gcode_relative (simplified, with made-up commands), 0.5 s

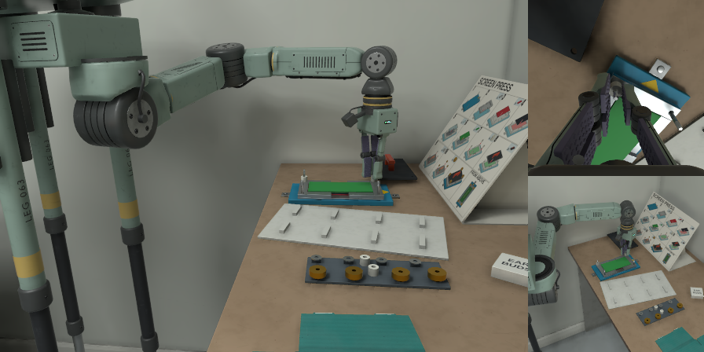R 645 359 50, 0 0 -100, 66 -75 0, 13. Base. Camera 762 -627 339, -36 89 -29, 93 36 -4

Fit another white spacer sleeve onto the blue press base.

G91 G1 X-0.1 Y0.0 Z-2.6 A0.0 B0.0 C0.0 S28.0
